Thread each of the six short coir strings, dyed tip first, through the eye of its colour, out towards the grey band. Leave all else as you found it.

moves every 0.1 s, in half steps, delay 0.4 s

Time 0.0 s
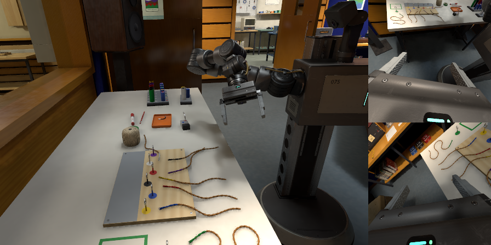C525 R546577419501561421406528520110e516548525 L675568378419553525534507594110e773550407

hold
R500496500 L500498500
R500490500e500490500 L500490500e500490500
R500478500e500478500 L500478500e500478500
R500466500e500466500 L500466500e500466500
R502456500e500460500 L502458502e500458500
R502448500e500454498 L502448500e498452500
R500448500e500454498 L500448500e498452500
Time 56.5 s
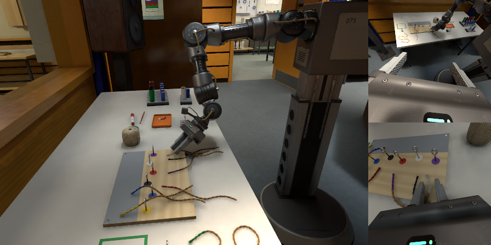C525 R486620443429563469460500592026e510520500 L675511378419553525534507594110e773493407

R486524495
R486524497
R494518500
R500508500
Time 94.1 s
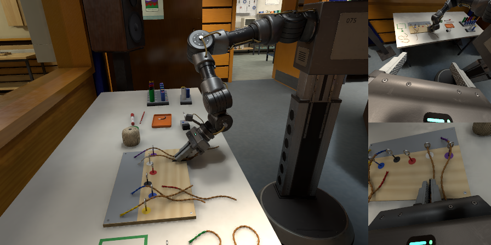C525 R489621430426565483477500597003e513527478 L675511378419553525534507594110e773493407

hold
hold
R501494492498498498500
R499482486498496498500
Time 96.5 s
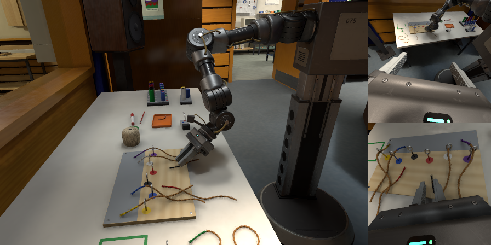C525 R491620420429564472463500593020e513526478 L675511378419553525534507594110e773493407

hold
hold
R500504500500500498480
hold
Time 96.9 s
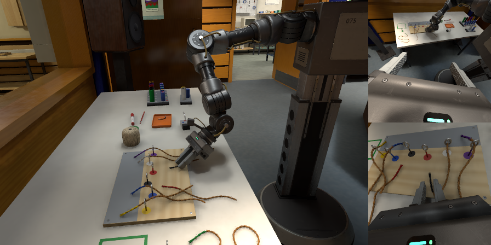C525 R491622421428564472463500593020e513527477 L675511378419553525534507594110e773493407

hold
R500504500
hold
L498500498
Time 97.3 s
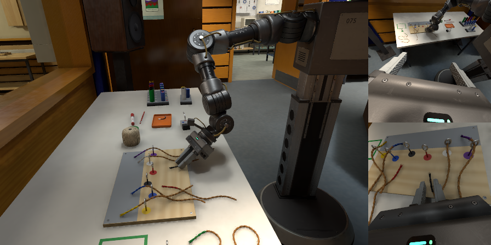C525 R491622421429564472463500593012e513527478 L675511378419553525534507594110e773493407

R500504498500500500500
hold
hold
R500504496
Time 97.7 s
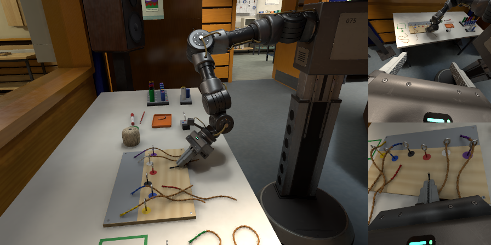C525 R491622421429564472464500593002e513527478 L675511378419553525534507594110e773493407

hold
hold
hold
R500490494
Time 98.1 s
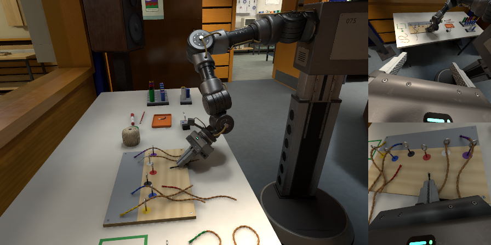C525 R491622421428564472464500593002e513527477 L675511378419553525534507594110e773493407

R501474488
R498456476500504500500
R497450460500506502500
R495464439500510504500
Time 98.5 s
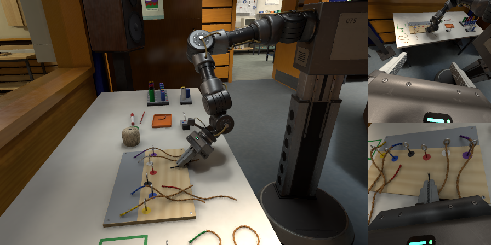C525 R491621421428564472463500593002e513527477 L675511378419553525534507594110e773493407

R494488427500512506500
R489502433498510506500e528518428 L500502498
R482506452498506504500e520508453
R476502474
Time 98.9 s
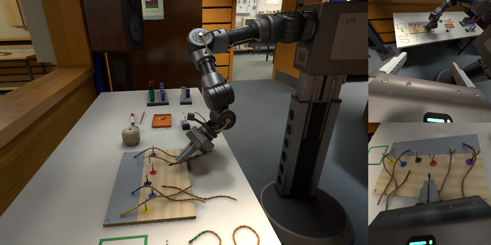C525 R491613413427564474466500594002e514525473 L675511378419553525534507594110e773493407

R475500490
R482500497500500500500
hold
hold
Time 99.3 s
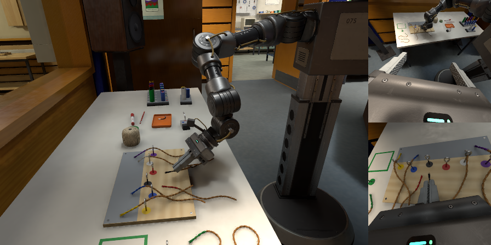C525 R487614403424561478471500596002e518528463 L675511377419553525534507594110e773493407

hold
hold
hold
R488498497
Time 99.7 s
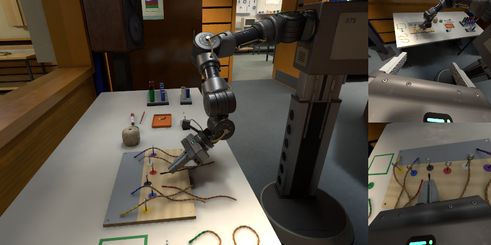C525 R485614403424561478471500596002e518528463 L675511378419553525534507594110e773493407

R474498494
R466498493
R468498494
R474498496
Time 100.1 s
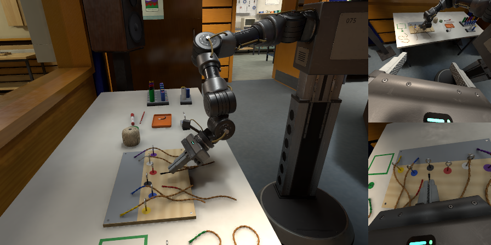C525 R485614402424561478471500596002e518528463 L675511378419553525534507594110e773493407

R482498497
hold
R498500500
hold
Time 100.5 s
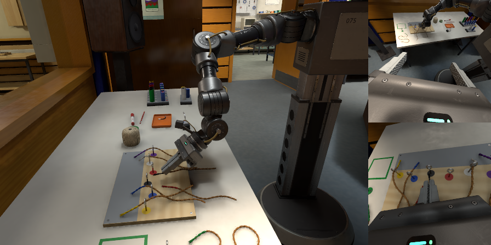C525 R478614401424561478472500596002e518527464 L675511378419553525534507594110e773493407

hold
R496500500
R490500499
R486500499
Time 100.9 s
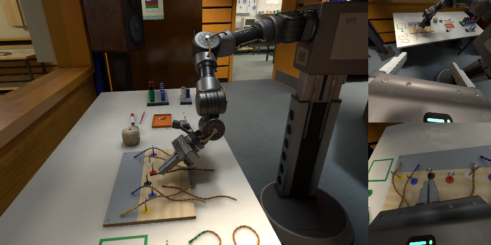C525 R477614401424561478471500596002e518527464 L675511378419553525534507594110e773493407

R486500499
R486500499
R488500499
R488500499
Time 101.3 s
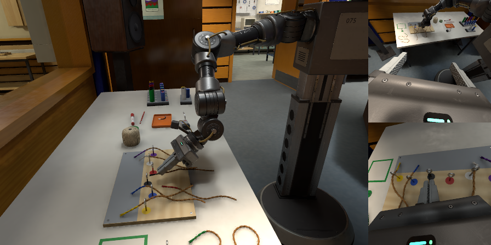C525 R476614400424561478471500596002e518527464 L675511378419553525534507594110e773493407

R488500499
hold
hold
R500498500
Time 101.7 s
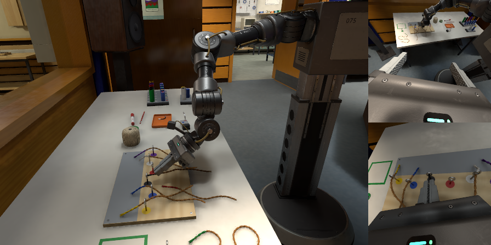C525 R473614400424561478471500596002e518527464 L675511378419553525534507594110e773493407

hold
hold
hold
R492500497
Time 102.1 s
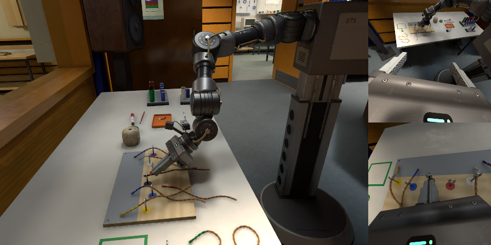C525 R472614400424561478471500596002e518527464 L675511378419553525534507594110e773493407

R484500497
R482498495
R482498495500500500530
hold
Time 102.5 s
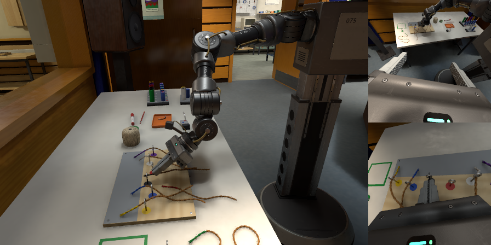C525 R472614400424561477471500596002e518527464 L675511378419553525534507594110e773493407

hold
hold
hold
hold
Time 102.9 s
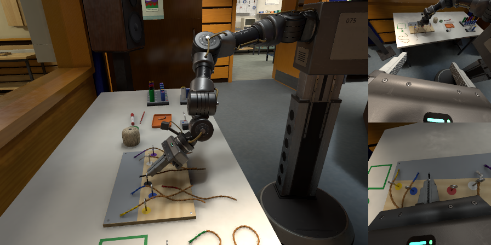C525 R468614399424561478472500596012e518527464 L675511378419553525534507594110e773493407

hold
hold
hold
R492500497500500498500
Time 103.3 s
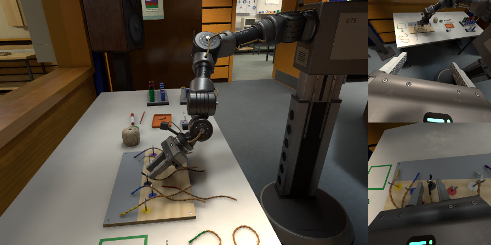C525 R468614399424561478472500596032e518527464 L675511378419553525534507594110e773493407

R482500495502500494500
R471500492503500490500
R465502489503500488500
R469506492503500490500
R477508492
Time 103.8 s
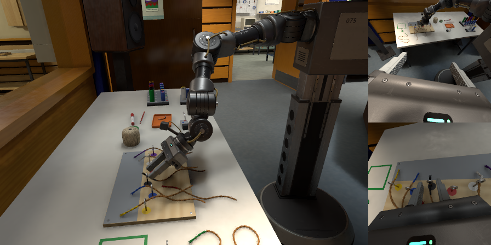C525 R467614399425562478472500596032e518527463 L675511378419553525534507594110e773493407

R486504497
hold
hold
R502500500500500500468
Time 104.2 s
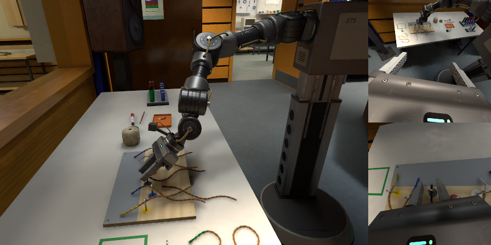C525 R461615397429568479472500596032e519528461 L675511378419553525534507594110e773493407

hold
hold
hold
hold
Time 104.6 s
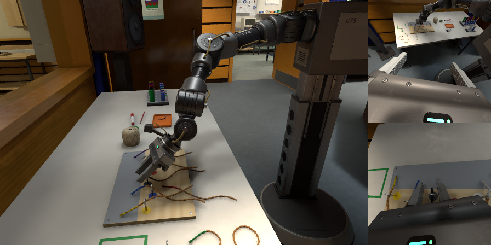C525 R460615397429568479472500596032e520529460 L675511378419553525534507594110e773493407

hold
R498498500500498500500
R484498499500496502500
R468496498498492502500
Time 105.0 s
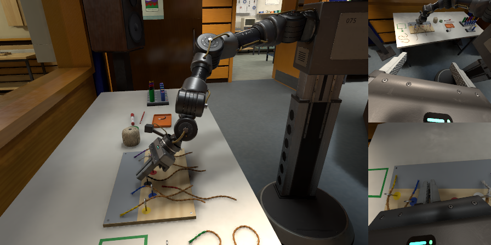C525 R460615396429568479472500596005e520529460 L675511378419553525534507594110e773493407

R448494494498488504500
R440494491498486504500
R444492492498486504500
R456494495500490504500
R476494496500494502500
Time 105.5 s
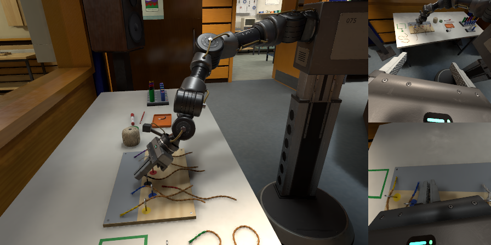C525 R456614396430567476468500595005e519529461 L675511378419553525534507594110e773493407

hold
hold
hold
R500500502500500500535
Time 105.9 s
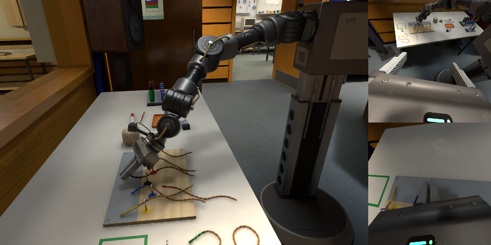C525 R446613394430565470461499592005e520531460 L675511378419553525534507594110e773493407

hold
hold
hold
hold
hold
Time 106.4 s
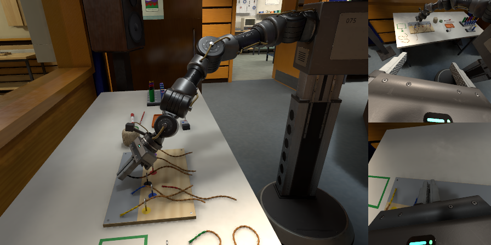C525 R446613394430565470460500592005e520531460 L675511378419553525534507594110e773493407

hold
hold
hold
hold
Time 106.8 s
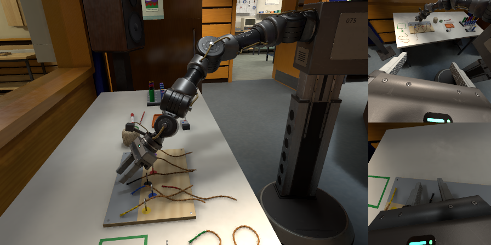C525 R446613394430565470460500592040e520531460 L675511378419553525534507594110e773493407

hold
hold
hold
R500484500500500500510
R504468500
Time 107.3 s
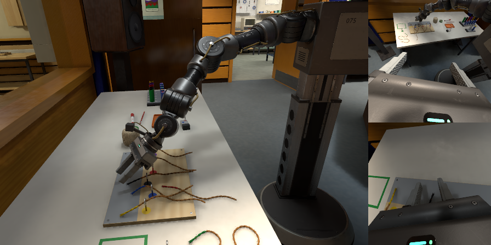C525 R446613394430565470460500592040e520531460 L675511378419553525534507594110e773493407

R516446501
R534438503500502500500
R562458503500506500500e484456525
R590488501500508498500e493478511
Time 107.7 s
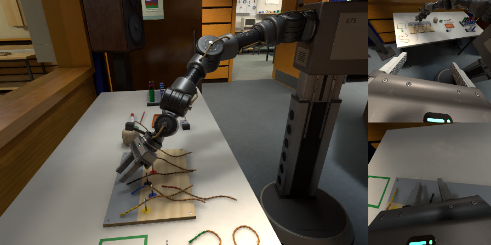C525 R446609394430565470460500592050e519529461 L675511378419553525534507594110e773493407

R606510498500508498500e500492498
R611518497500510498500 L500500498
R609522494500514498500
R607526492502518498500
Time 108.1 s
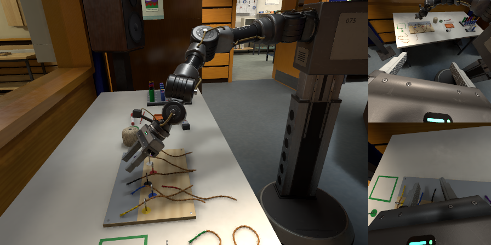C525 R457602395430565472463500593050e516521467 L675511378419553525534507594110e773493407

R601530490502520498500
R591532489502520500500
R571528491500518500500
R548520496500512500500
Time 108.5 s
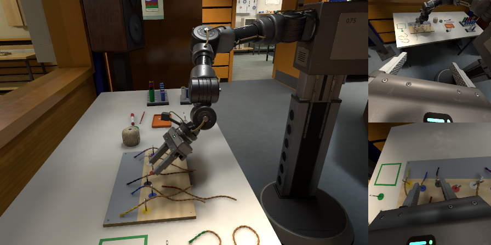C525 R480607394428566479473500596050e518523461 L675511378419553525534507594110e773493407

R524510500502508498500
hold
R502502500
hold
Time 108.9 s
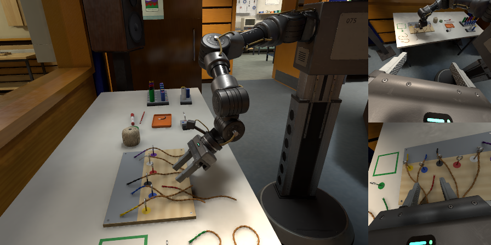C525 R492611393427566486482500598050e525529450 L675511378419553525534507594110e773493407

hold
hold
R492508501500508502468
R484520501500518502500
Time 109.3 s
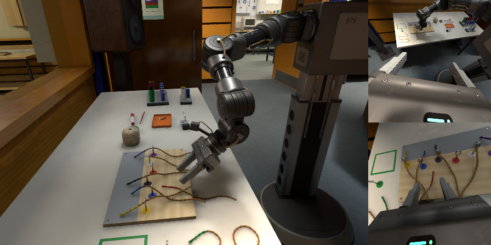C525 R493612393427567488483500599050e526529449 L675511378419553525534507594110e773493407

R476530498500524502500
R474534498500526502500
R478532500498518502500
R484526501
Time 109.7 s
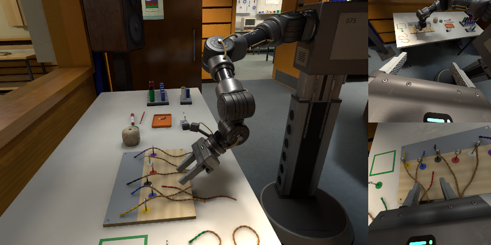C525 R492613393426566492489500599043e528531446 L675511378419553525534507594110e773493407

R490518503
R496510500500500500500
R500506500
R502506500
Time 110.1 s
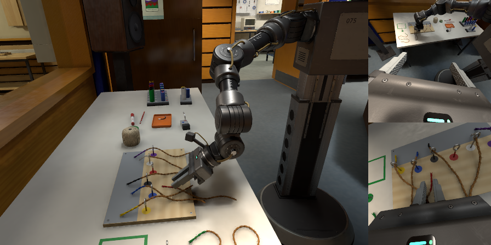C525 R487620393425566501501500600018e533536441 L675511378419553525534507594110e773493407

hold
hold
R500500500500500500482
hold
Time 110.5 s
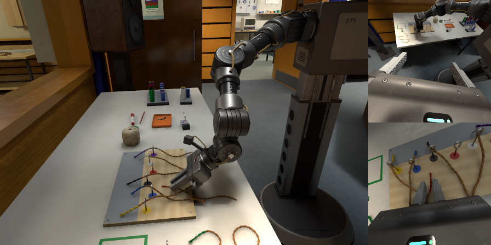C525 R487622393425566501501500600018e534537441 L675511378419553525534507594110e773493407

hold
hold
hold
hold
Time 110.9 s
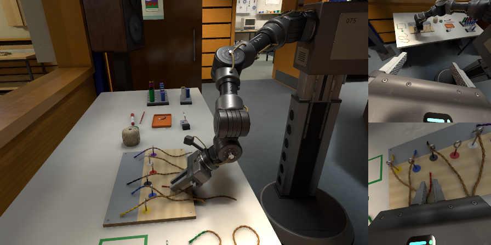C525 R487622393424566501501500600010e534538441 L675511378419553525534507594110e773493407

hold
hold
hold
hold
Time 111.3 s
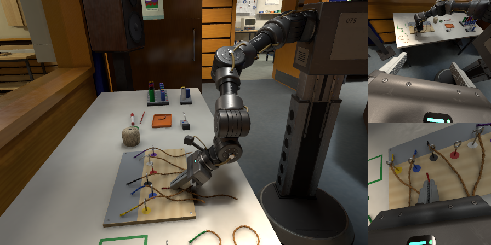C525 R487622393425566501501500600003e534538441 L675511378419553525534507594110e773493407

R500484504
R501468512500498500500e481474513
R503454532500494502500e461462535
R508452553500490502500e449462556
R510468575500486502500e446468572
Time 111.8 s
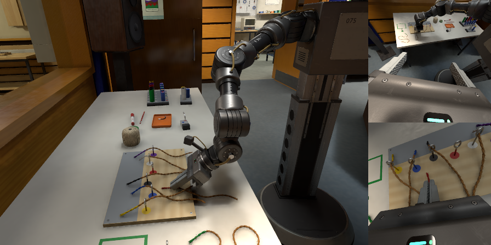C525 R487621393425566501501500600003e534537441 L675511378419553525534507594110e773493407

R511488587500484504500e450482580
R511504591500482504500e458488581
R507508585502484502500
R498506556502488502500
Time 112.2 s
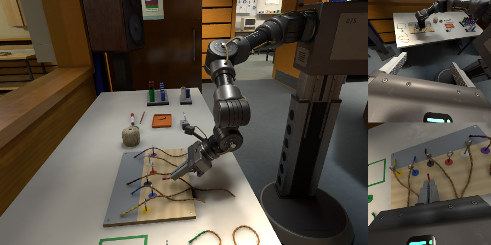C525 R488613402424565496495501600003e525530451 L675511378419553525534507594110e773493407

R490504531
R489502511500498500500
hold
hold
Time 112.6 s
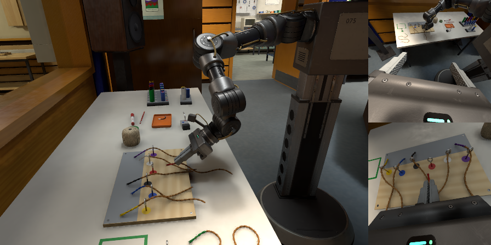C525 R490613416423563488485500599003e517528465 L675511378419553525534507594110e773493407

hold
hold
hold
R488500495
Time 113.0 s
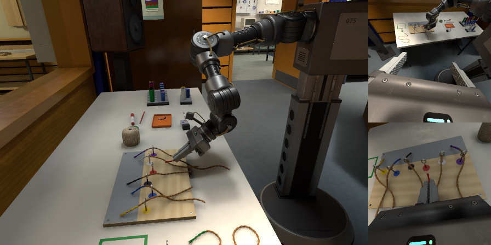C525 R488614419423563487483500599003e516527467 L675511378419553525534507594110e773493407

R475500490
R467500485
R467498485
R475498490
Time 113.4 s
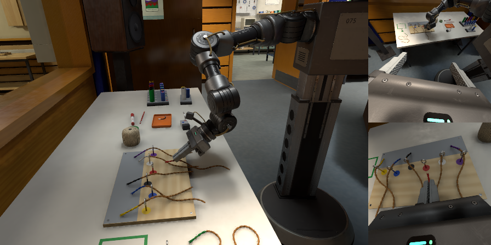C525 R488614419423563487483500599003e516527467 L675511378419553525534507594110e773493407

R484498497
R492500499
hold
hold
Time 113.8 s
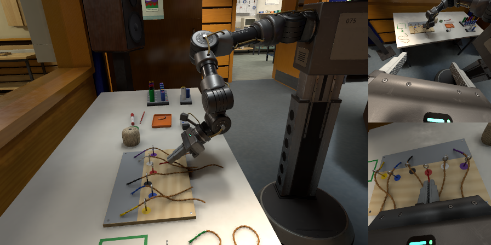C525 R482614416423563487483500599003e516526469 L675511378419553525534507594110e773493407

hold
hold
R496498500
R490498499
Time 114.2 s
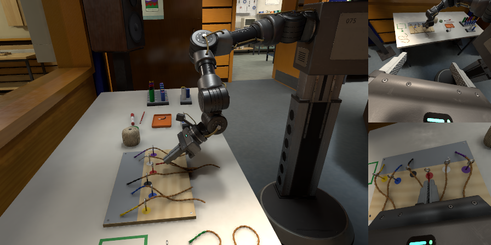C525 R480614416423563487483500599003e516526469 L675511378419553525534507594110e773493407

R488498499
R488500499
R488500497
R486500499
R486498499
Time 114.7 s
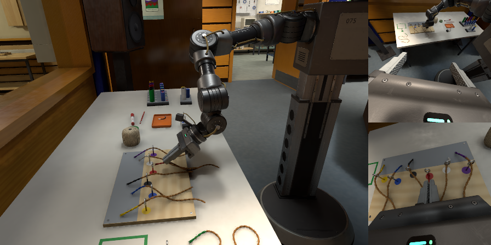C525 R479614416423563487483500599003e516526469 L675511378419553525534507594110e773493407

R488498499
hold
hold
hold
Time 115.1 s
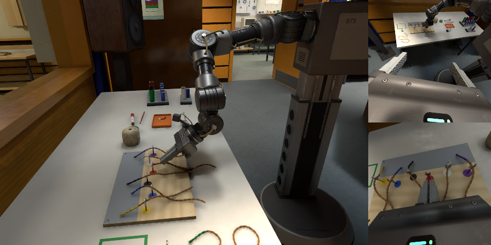C525 R476614415423563487483500599003e515526470 L675511378419553525534507594110e773493407

hold
R492500497
R482500495
R479500492
